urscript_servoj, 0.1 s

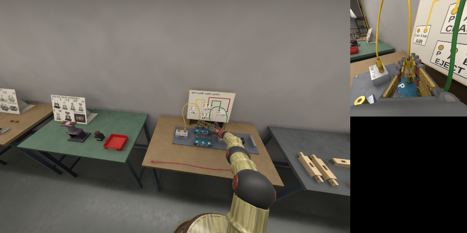R joints 17 52 60 18 102 69 48, 895 -2 141, 65 76 -9, 76 -65 1, 16. Torso joints 299. Base. Camera 66 194 958, 74 4 -67, 5 -100 0
servoj([0.3007, 0.9058, 1.0452, 0.3196, 1.7734, 1.2019, 0.8315])
rq_move(225)
set_torso([0.299])
set_base([0.000, 0.000, 0.0000])

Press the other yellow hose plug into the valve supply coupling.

servoj([0.3002, 0.9280, 1.0357, 0.3130, 1.7768, 1.2017, 0.8248])
rq_move(255)
